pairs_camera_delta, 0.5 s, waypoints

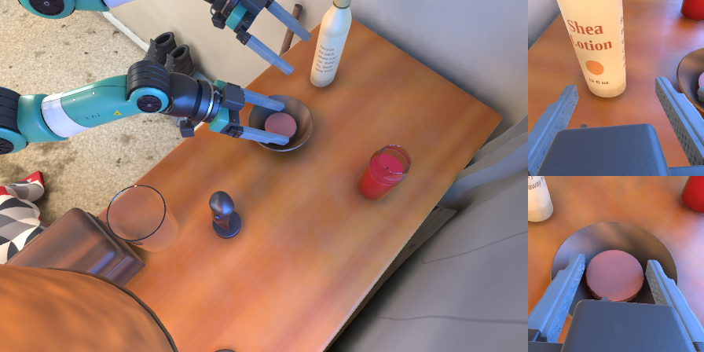R 29 -101 661, 83 14 53, 9 92 -38, 63. L 62 -243 682, 80 53 29, -42 83 -36, 80. Base. Camera 600, 1 -38 -92

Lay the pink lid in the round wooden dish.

R: position x=-27 y=-17 z=-47 rotation rx=+0.2 ry=+5.0 rz=-2.1 | L: position x=+0 y=+0 z=+0 | base forward=+0 left=+0 turn_left=+0.0
